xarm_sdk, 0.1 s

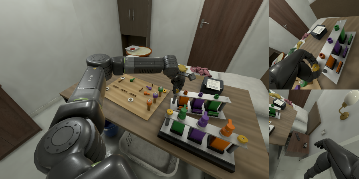R 365 -335 1191, 0 0 -100, 100 0 0, 96, tips 15 -12 123, 21 106 124, 4 106 125, -13 107 122, -28 104 102. L 559 352 968, 1 0 -100, -99 -12 -1, 22, tips 15 -26 124, 24 -62 126, 6 -63 125, -10 -40 66, -22 -39 59. Base. Head 54 37. Camera 63 70 1395, 44 65 -62, 81 -59 -3
right.set_servo_cartesian([364.7, -334.5, 1190.6, -179.8, -0.1, 90.0])
right.set_gripper_position(850)
right.move_thumb(15.0, -12.1, 123.1)
right.move_index(21.1, 105.7, 124.2)
right.move_middle(4.0, 106.3, 125.3)
right.move_ring(-12.5, 106.7, 121.6)
right.move_little(-28.1, 104.4, 102.2)
left.set_servo_cartesian([559.3, 351.6, 968.2, -179.7, -0.1, -83.1])
left.set_gripper_position(193)
left.move_thumb(14.5, -25.8, 124.3)
left.move_index(24.0, -62.2, 126.0)
left.move_middle(5.9, -63.0, 125.4)
left.move_ring(-9.6, -40.4, 65.8)
left.move_little(-21.5, -38.9, 59.1)
base.move(0.0, 0.0, 0.0)
head.move(54.0, 37.1)

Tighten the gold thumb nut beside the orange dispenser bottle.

right.set_servo_cartesian([363.9, -334.6, 1190.8, -179.9, -0.1, 90.0])
right.move_thumb(14.9, -12.0, 123.1)
left.set_servo_cartesian([558.3, 351.5, 968.1, -179.7, -0.1, -83.1])
left.set_gripper_position(34)
left.move_thumb(17.5, -52.8, 116.3)
left.move_index(22.0, -53.2, 122.0)
left.move_middle(5.9, -53.0, 120.4)
left.move_ring(-9.6, -40.4, 63.0)
left.move_little(-20.5, -39.9, 57.1)
